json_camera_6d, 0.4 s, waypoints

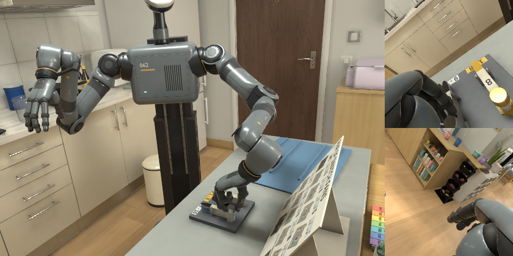R -449 -22 949, 8 93 35, -9 35 -93, 96, tips 17 -13 122, 29 106 123, 6 107 125, -18 107 121. L 117 233 888, 8 94 34, 90 8 -42, 19, tips 16 -28 123, 25 -64 124, 6 -64 124, -14 -43 56. Base. Camera 596, -7 -94 -34
{"right": {"position": [-0.449, -0.022, 0.949], "rotation": [0.993, -0.045, -0.109, -0.086, 0.352, -0.932], "gripper": 0.096, "thumb": [0.017, -0.013, 0.122], "index": [0.029, 0.106, 0.123], "middle": [0.006, 0.107, 0.125], "ring": [-0.018, 0.107, 0.121]}, "left": {"position": [0.117, 0.233, 0.888], "rotation": [0.419, -0.335, 0.844, 0.905, 0.077, -0.419], "gripper": 0.019, "thumb": [0.016, -0.028, 0.123], "index": [0.025, -0.064, 0.124], "middle": [0.006, -0.064, 0.124], "ring": [-0.014, -0.043, 0.056]}, "base": [0.000, 0.000, 0.000]}

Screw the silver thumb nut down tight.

{"right": {"position": [-0.449, -0.023, 0.950], "rotation": [0.993, -0.045, -0.109, -0.086, 0.352, -0.932], "gripper": 0.096, "thumb": [0.017, -0.013, 0.122], "index": [0.029, 0.106, 0.124], "middle": [0.006, 0.107, 0.125], "ring": [-0.018, 0.107, 0.121]}, "left": {"position": [0.118, 0.230, 0.891], "rotation": [-0.366, -0.291, 0.884, 0.928, -0.192, 0.321], "gripper": 0.027, "thumb": [0.016, -0.024, 0.123], "index": [0.025, -0.068, 0.124], "middle": [0.006, -0.068, 0.124], "ring": [-0.013, -0.043, 0.056]}, "base": [0.000, 0.000, 0.000]}
